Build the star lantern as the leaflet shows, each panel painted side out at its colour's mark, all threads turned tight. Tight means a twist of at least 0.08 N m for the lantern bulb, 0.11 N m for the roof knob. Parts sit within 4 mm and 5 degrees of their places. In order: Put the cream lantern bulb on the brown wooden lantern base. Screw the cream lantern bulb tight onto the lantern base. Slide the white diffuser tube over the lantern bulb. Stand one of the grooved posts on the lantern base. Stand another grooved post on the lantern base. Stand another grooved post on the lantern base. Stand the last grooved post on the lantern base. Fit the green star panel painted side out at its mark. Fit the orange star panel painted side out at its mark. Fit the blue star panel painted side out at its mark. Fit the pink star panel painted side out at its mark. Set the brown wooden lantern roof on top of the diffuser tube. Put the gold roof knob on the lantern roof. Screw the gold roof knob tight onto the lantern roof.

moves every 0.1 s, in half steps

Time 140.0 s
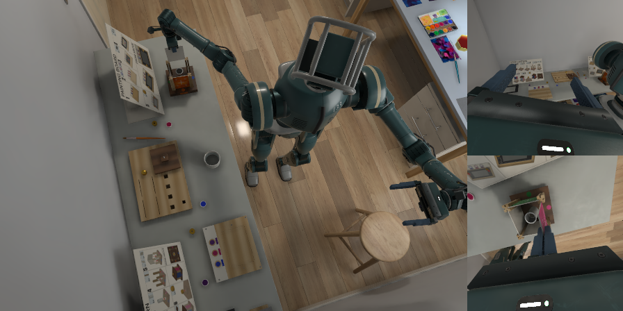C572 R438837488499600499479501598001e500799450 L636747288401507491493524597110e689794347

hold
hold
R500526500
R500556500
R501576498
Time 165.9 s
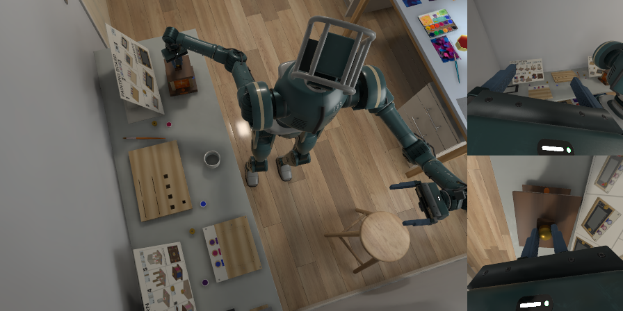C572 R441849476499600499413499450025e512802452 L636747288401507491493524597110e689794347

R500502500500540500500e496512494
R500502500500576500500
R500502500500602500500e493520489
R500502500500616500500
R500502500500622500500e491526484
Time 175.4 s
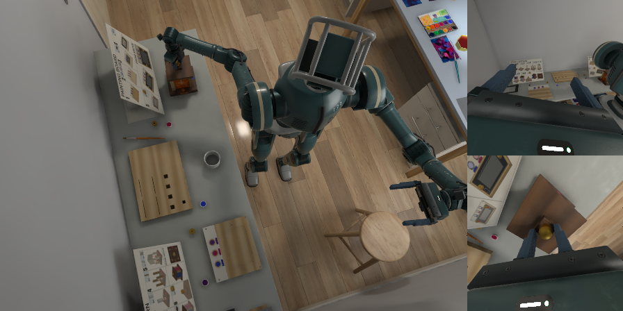C572 R441850476500600499536501593035e512802452 L636747288401507491493524597110e689794347

R500500500500376500500e498502499
R501500503500376500500e498502499
R500502500498376499500e498502499
R500500500500376500500e500500500
R500500500500374500500e500500500
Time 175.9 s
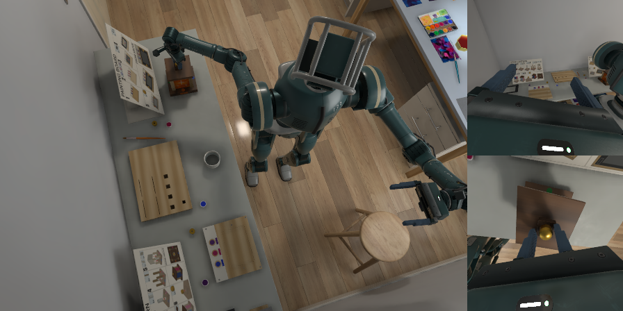C572 R441850476500600499432500573035e512802452 L636746288401507491493524597110e689794347

R500500500500374500500e500500500
R500500500500376500500e499496502
R500500500500376500500e498502499
R500500500500376500500e499498502
R501500498500386500482e499506497
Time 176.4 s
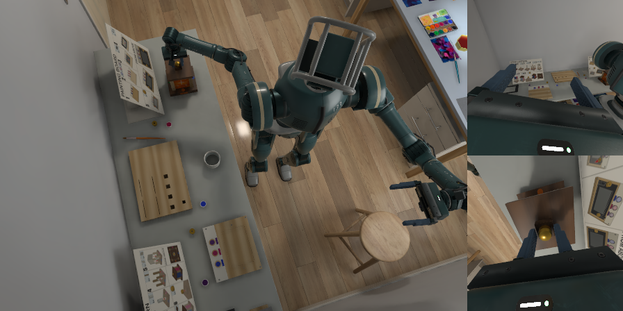C572 R441850476500600499404499471035e512802452 L636747288401507491493524597110e689794347

R500498500500426500500
hold
hold
hold
hold
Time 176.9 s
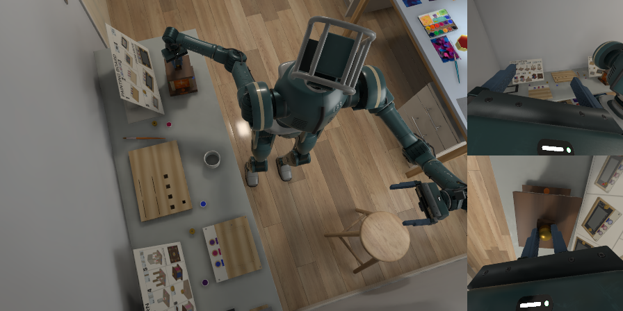C572 R441850476500600499413499451025e512802452 L636747288401507491493524597110e689794347

R500502500500538500500e496512494
R500504500500578500500
R500504500500604500500e492522487
R500504500500616500500
R500504500501622498500e489526484
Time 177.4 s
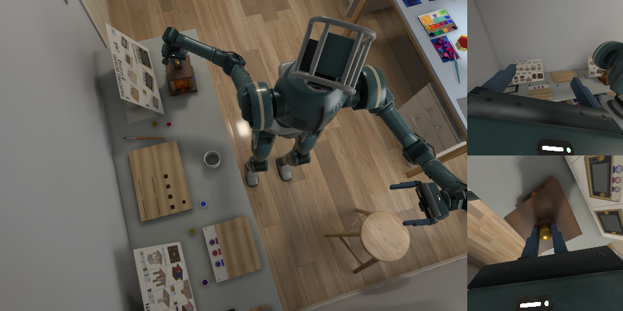C572 R440850476499600499403500526025e510806450 L636747288401507491493524597110e689794347

R500504500500624500500
R503504499500624500500e487526483
R503504499500624500500
R500506500500624500500e496510492
R500506500500624500500e501498503
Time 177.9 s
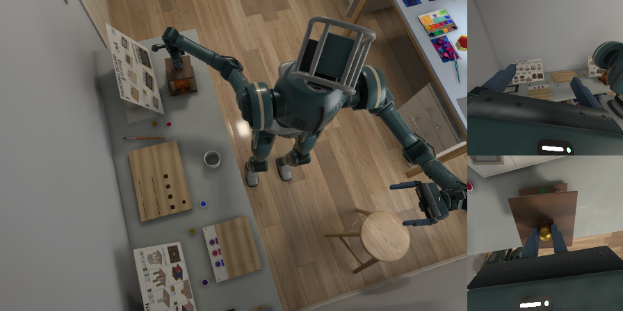C572 R440850476500600500479500598025e508811446 L636747288401507491493524597110e689794347

R502506501500624500500
R502506501500624500500e501504498
R501506498500624500500e502500501
R501506498500624500500
R501506498500624500500e502500501
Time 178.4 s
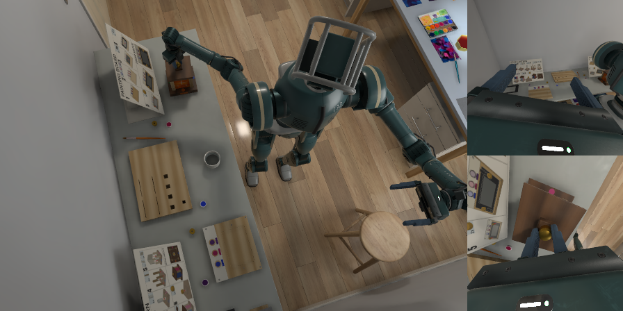C572 R441850476500600500578501562025e508811446 L636747288401507491493524597110e689794347

R500506500500624500500
R502506501500626500500e501502498
R501506498500624500500e502500501
R501506498500624500500e503498503
R500506500500622500500
